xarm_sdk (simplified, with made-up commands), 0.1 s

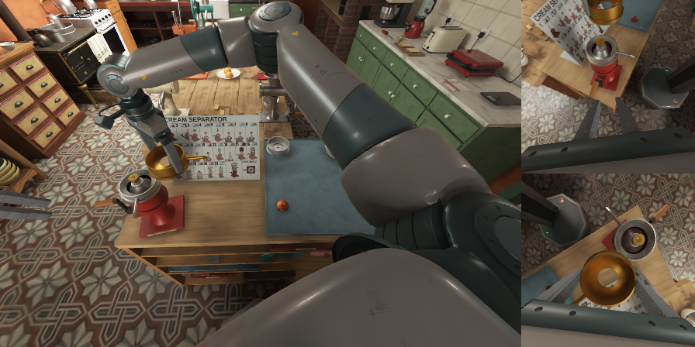R 645 -12 1146, -1 0 -100, 93 36 -1, 116. L 649 317 1131, 4 -50 -86, -100 -8 0, 36. Base. Head -32 50. Camera 123 -38 1601, 54 -34 -77, -53 -85 0
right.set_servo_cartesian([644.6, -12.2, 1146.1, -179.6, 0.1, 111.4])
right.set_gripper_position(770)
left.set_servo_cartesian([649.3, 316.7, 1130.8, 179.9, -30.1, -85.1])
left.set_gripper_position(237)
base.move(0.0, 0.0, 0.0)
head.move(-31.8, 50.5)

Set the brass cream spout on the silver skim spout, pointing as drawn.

right.set_servo_cartesian([660.5, 62.7, 1160.0, -180.0, -0.1, 112.7])
right.set_gripper_position(702)
left.set_servo_cartesian([649.0, 316.6, 1131.2, 179.9, -30.2, -85.1])
head.move(-31.7, 50.4)
